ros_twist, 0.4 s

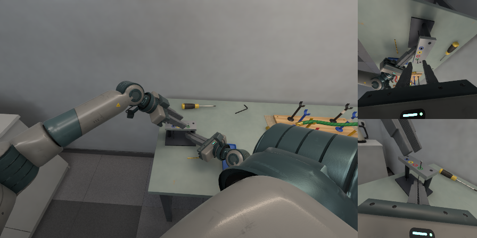R 422 -388 853, 93 4 -37, 4 -100 0, 2. L 444 -357 956, -27 -60 -75, 91 -41 0, 36. Camera 112 -54 1485, 50 -44 -75, -66 -75 0

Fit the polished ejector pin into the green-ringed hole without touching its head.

right_twist: {linear: {x: 0.000, y: 0.001, z: -0.042}, angular: {x: 0.00, y: 0.00, z: 0.00}}
right_gripper: {position: 0.000}
left_twist: {linear: {x: 0.039, y: 0.089, z: 0.137}, angular: {x: 0.00, y: -0.01, z: 0.01}}
left_gripper: {position: 0.110}
